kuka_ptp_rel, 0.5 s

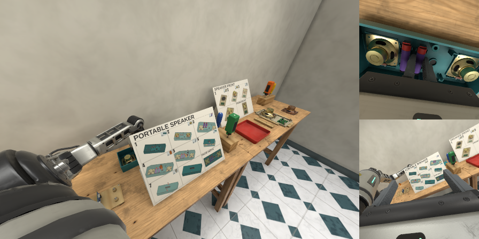R joints -25 40 59 139 -45 73 -26, 263 -243 403, 42 91 -7, 87 -42 -25, 110. L joints 5 52 -3 86 -128 90 66, 372 480 18, 0 0 -100, 92 -38 0, 17. Torso joints 468. Base. Head 34 34. Camera 112 49 559, 68 47 -56, 57 -83 0

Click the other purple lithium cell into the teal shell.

R: PTP_REL {A1 -0.03, A2 -0.15, A3 0.14, A4 -0.05, A5 0.10, A6 0.18, A7 -0.07}
L: PTP_REL {A1 0.01, A2 0.34, A3 0.20, A4 0.54, A5 0.19, A6 0.43, A7 0.27}
L: GRIP(31.7)
